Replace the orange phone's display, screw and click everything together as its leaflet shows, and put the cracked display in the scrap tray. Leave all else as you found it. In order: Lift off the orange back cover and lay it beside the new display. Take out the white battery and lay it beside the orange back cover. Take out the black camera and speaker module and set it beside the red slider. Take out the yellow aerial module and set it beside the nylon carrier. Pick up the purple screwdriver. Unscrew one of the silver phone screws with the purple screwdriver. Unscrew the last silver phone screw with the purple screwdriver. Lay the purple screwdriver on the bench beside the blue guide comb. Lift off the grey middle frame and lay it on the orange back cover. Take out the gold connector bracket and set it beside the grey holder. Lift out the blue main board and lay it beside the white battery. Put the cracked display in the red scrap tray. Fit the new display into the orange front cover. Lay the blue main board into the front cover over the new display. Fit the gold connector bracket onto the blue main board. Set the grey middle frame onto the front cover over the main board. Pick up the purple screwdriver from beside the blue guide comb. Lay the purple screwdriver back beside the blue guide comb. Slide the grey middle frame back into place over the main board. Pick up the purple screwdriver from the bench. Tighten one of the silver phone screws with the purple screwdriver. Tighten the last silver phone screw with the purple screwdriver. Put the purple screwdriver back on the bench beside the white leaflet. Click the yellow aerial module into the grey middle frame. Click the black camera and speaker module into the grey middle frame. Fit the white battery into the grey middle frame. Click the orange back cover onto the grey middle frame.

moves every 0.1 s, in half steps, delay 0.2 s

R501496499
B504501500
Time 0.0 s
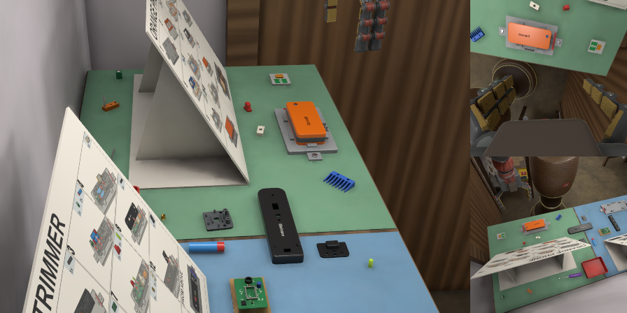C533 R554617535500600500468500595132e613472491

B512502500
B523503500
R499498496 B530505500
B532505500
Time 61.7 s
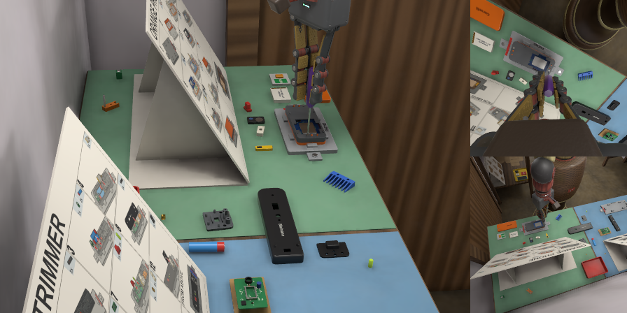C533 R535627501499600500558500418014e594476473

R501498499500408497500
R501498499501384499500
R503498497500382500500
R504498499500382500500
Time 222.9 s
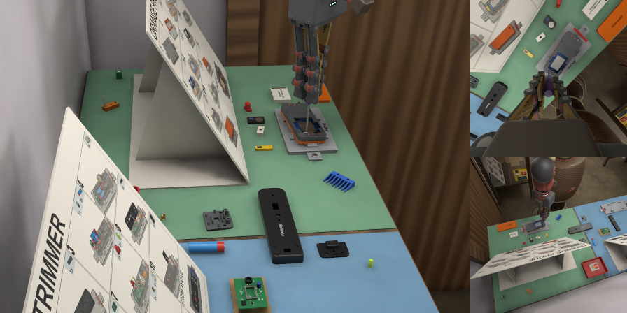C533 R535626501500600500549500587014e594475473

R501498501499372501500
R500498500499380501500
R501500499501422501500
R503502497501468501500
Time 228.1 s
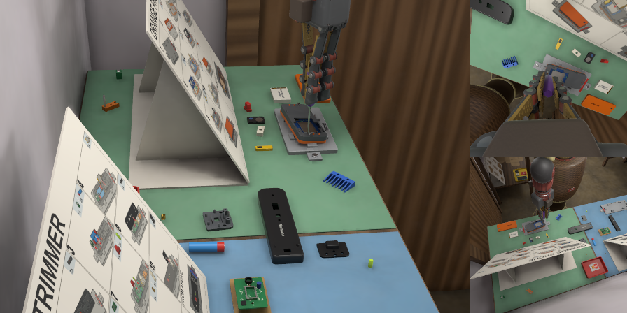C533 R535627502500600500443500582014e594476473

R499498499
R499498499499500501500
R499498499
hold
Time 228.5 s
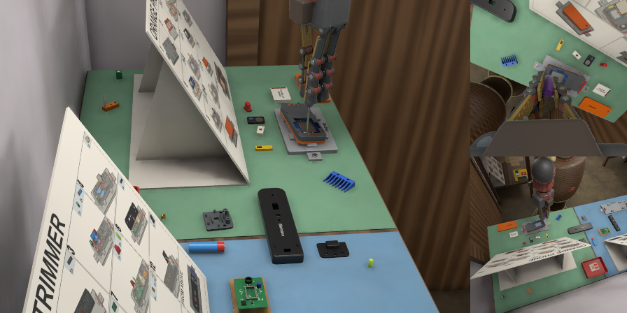C533 R535627502500600501443500582014e594476473

R501500499
R501500499
hold
hold
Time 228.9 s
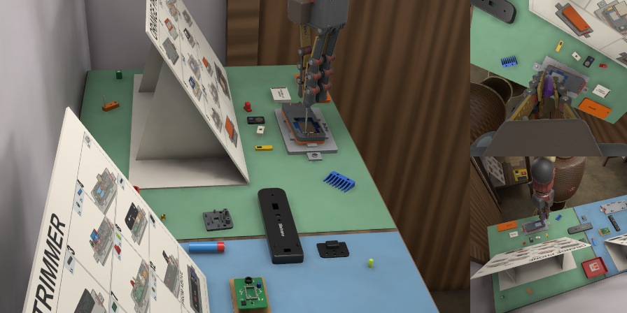C533 R534628501500600500443500582014e593476473

hold
R503490500
R504486499
R508488500
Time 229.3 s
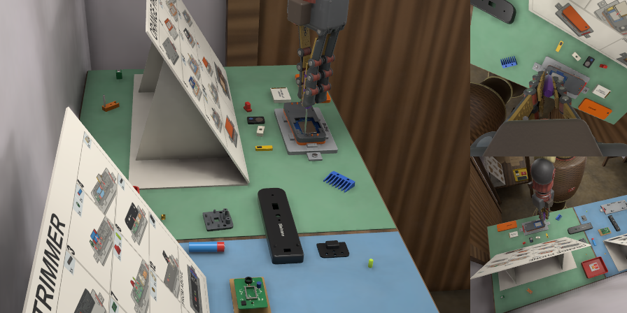C533 R534627502500600500443500582014e594476473

R511496500
R508502500
R504504499
hold
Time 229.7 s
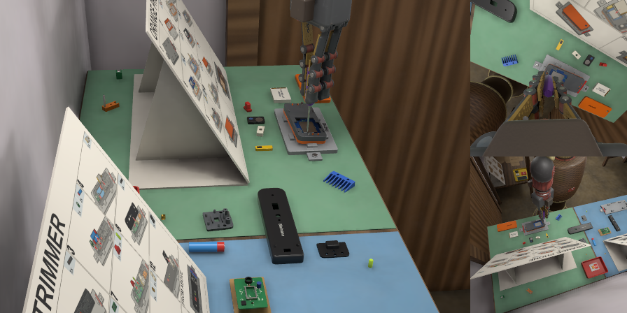C533 R536627502499600500443499582014e595475473

R500498497
hold
R499498499
hold
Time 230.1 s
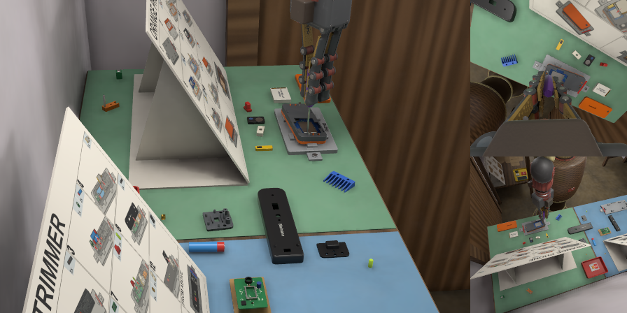C533 R535627502500600500443499582014e594476473

R499498499
R501500499
R501500499
hold
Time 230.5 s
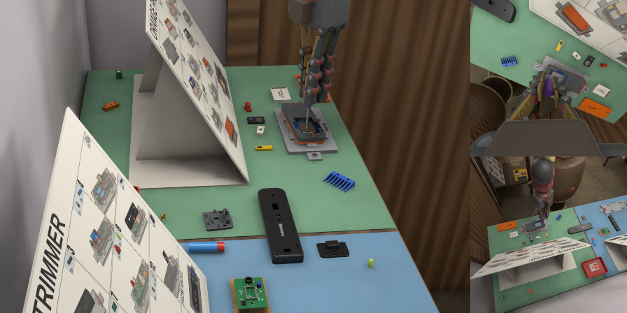C533 R535627502500600500443500582014e594476473

hold
R503490500
R504486499
R507488499
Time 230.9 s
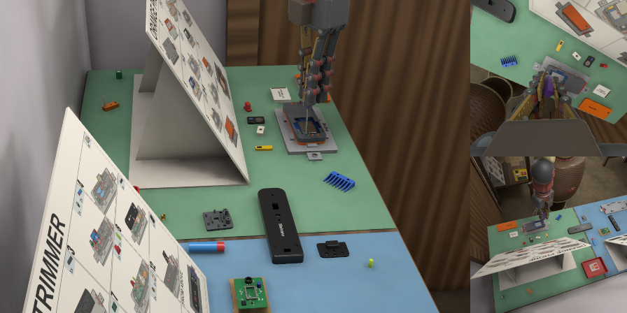C533 R535627502500600500443500582014e594476473

R513496499
R510502499
R506504500
hold
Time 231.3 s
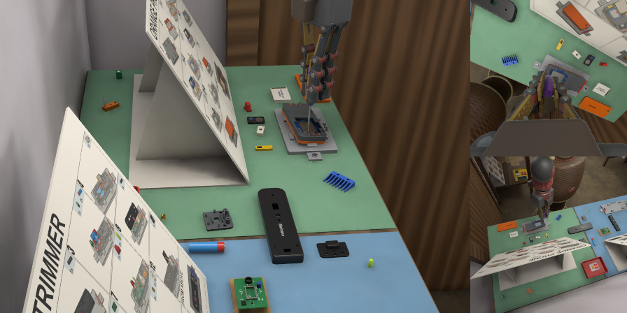C533 R536626502499600500443499582014e595475473

R500500497499498499500
hold
R500500497
R500500497
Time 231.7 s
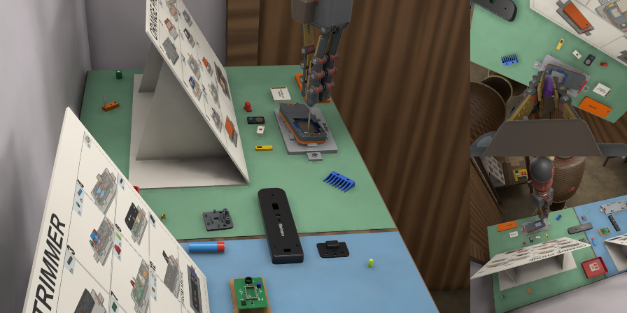C533 R536627502500600500442500581014e594476473

hold
R500500497
R500502497
hold
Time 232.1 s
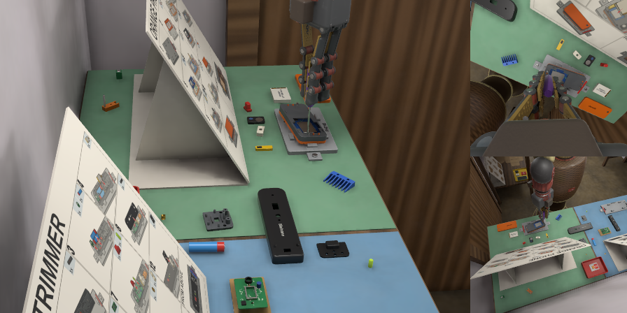C533 R535627502500600500442500581014e594476473

hold
hold
R503490500
R504486499
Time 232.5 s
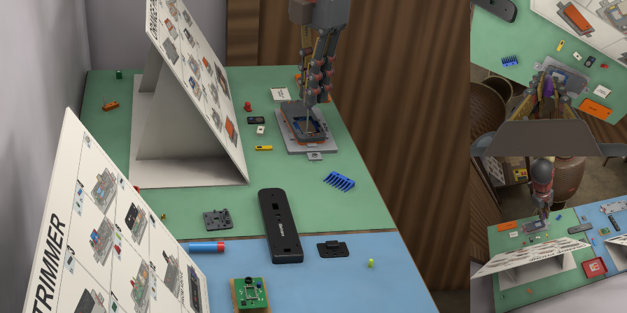C533 R535628502500600500442500581014e594476473

R508488500
R511496500
R508502500
R504504499
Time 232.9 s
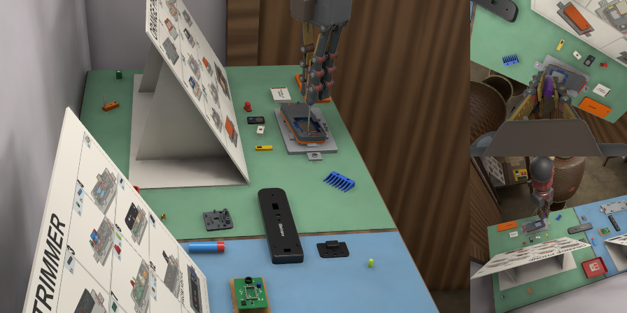C533 R536626502500600500442500581014e595475473

R501502499501500499500
hold
R500500497
hold
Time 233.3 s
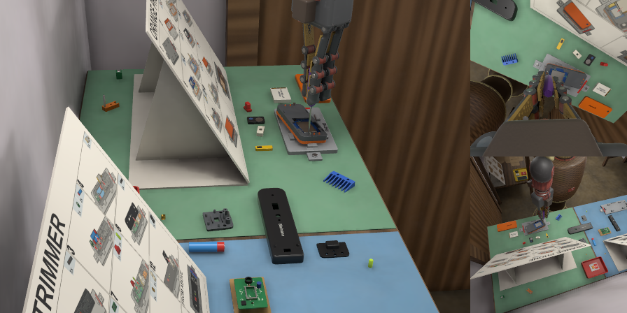C533 R536627502500600500442500581014e595476473

R500500497
R500500497
R500502497
hold
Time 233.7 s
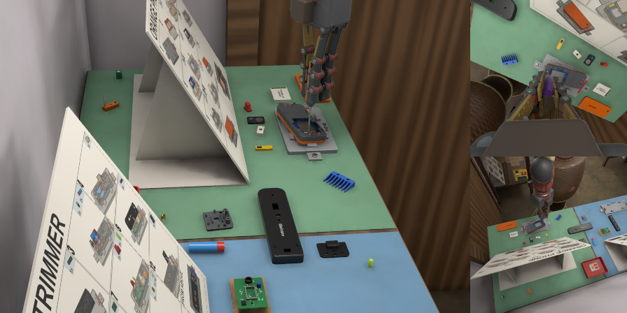C533 R536627502500600501442500581014e594476473

hold
R501496499
R503492497
R507492499499496501500
R508494500499494501500
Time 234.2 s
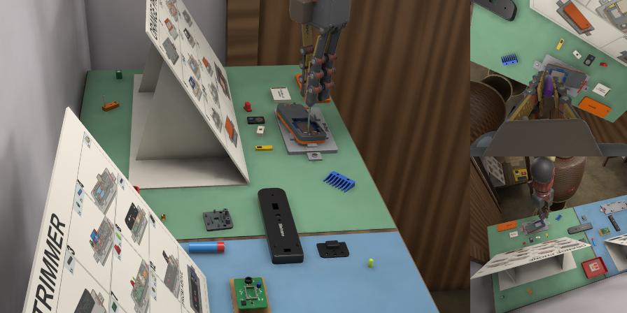C533 R535627502500600500442500581014e594476473

R508500500
R506504500500498500500
R501502499
R500500497
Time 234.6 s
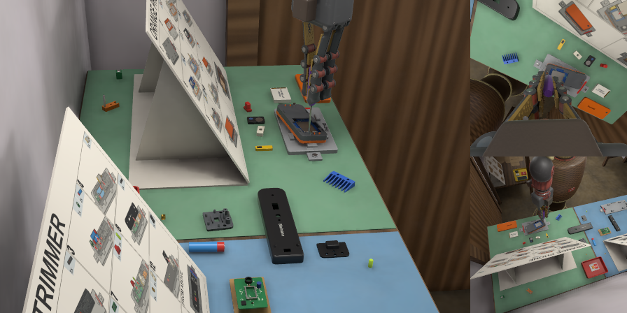C533 R536627502499600500440500580014e595475473

R500500497
R500500497
R500500497
R500500497500500500500
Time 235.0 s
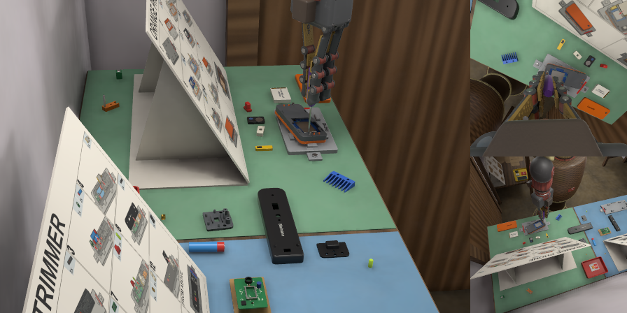C533 R536627502500600500439500580014e594476473

R500502497
hold
R500504497
hold
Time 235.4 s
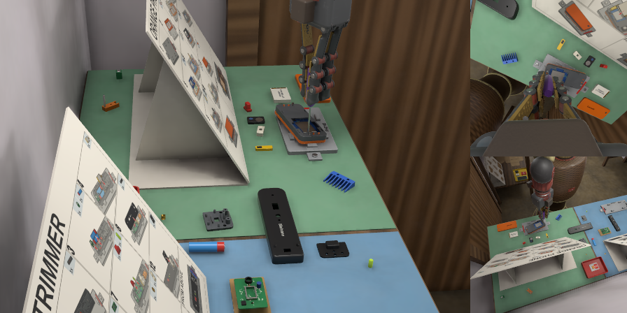C533 R536627502501600500440500580014e594476473

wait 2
R503496497
R503492497
R503492497499504501500
R503494500500508500500
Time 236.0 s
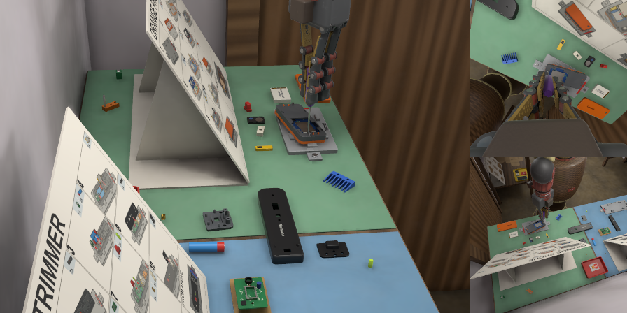C533 R535627502500600500439500580014e594476473

R503498500
R501502499
hold
R499498499
